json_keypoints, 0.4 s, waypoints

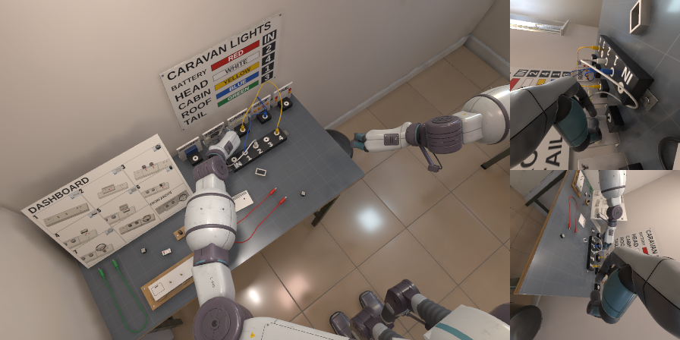R 607 -125 989, 52 -24 -82, 42 91 0, 8, tips 24 38 133, 26 79 135, 9 55 93. L 939 261 860, 78 5 -63, -14 99 -10, 0, tips 24 -44 134, 27 -68 137, 9 -56 78. Base. Camera 366 461 1911, 34 -22 -92, -53 -85 0
{"right": {"points": [544.2, -96.2, 1087.0, 601.0, -137.6, 988.7, 612.8, -112.0, 988.8], "thumb": [24.4, 38.1, 133.2], "index": [26.1, 78.8, 135.1], "middle": [8.7, 54.5, 93.1]}, "left": {"points": [846.1, 255.4, 935.5, 937.9, 271.0, 859.2, 940.7, 251.3, 861.1], "thumb": [24.4, -43.8, 133.9], "index": [27.2, -67.8, 136.7], "middle": [8.8, -55.6, 78.2]}, "base": [0.0, 0.0, 0.000]}

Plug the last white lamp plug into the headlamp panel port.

{"right": {"points": [544.0, -95.8, 1087.0, 600.8, -137.2, 988.7, 612.6, -111.6, 988.8], "index": [26.0, 79.3, 135.2], "middle": [8.7, 54.6, 93.2]}, "left": {"points": [845.3, 255.1, 928.9, 937.1, 271.7, 852.7, 939.9, 251.6, 854.5], "thumb": [26.2, -58.9, 126.4], "index": [30.2, -52.9, 127.7], "middle": [8.8, -55.6, 78.5]}, "base": [-0.6, 0.0, 0.000]}
